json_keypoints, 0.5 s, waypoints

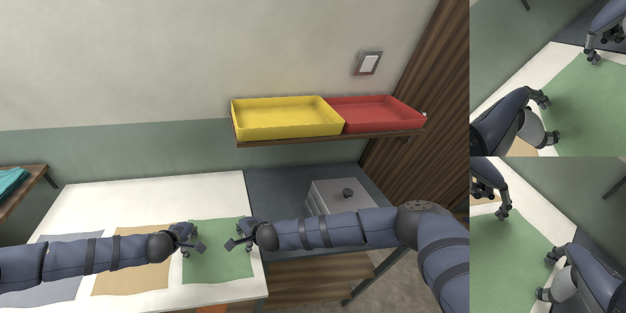R 508 -35 24, -1 7 -100, 96 28 1, 52, tips 15 13 125, 24 81 126, 7 80 125, -10 40 66, -21 39 60. L 491 153 25, 1 -7 -100, -100 10 -1, 52, tips 15 -13 124, 24 -80 125, 6 -81 125, -10 -40 66, -21 -39 60. Base. Head 0 40. Camera 135 0 721, 77 0 -64, 0 -100 0
{"right": {"points": [509.1, -42.4, 143.9, 473.8, -44.7, 23.7, 543.0, -24.4, 24.6], "thumb": [15.0, 13.4, 124.6], "index": [23.5, 80.6, 125.6], "middle": [6.6, 80.3, 125.5], "ring": [-9.9, 40.3, 65.7], "little": [-20.9, 39.4, 59.5]}, "left": {"points": [490.0, 161.2, 144.6, 454.9, 156.9, 24.4, 526.7, 149.8, 25.3], "thumb": [15.1, -13.3, 124.4], "index": [23.5, -80.5, 125.3], "middle": [6.2, -80.6, 125.3], "ring": [-9.7, -40.3, 66.3], "little": [-21.5, -39.3, 59.8]}, "base": [0.0, 0.0, 0.000], "head": [-0.001, 0.697]}

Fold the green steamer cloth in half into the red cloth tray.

{"right": {"points": [508.5, -39.0, 134.7, 473.1, -41.3, 14.5, 542.4, -21.0, 15.4], "thumb": [14.9, 13.6, 124.6], "index": [23.6, 81.1, 125.6], "middle": [6.6, 80.2, 125.5], "ring": [-10.0, 40.8, 65.7], "little": [-21.0, 39.2, 59.4]}, "left": {"points": [489.5, 164.7, 135.6, 454.1, 160.4, 15.4, 526.5, 153.3, 16.3], "thumb": [15.2, -13.2, 124.4], "index": [23.5, -81.1, 125.3], "middle": [6.2, -81.1, 125.3], "ring": [-9.7, -40.3, 66.4], "little": [-21.3, -39.3, 59.9]}, "head": [0.001, 0.697]}
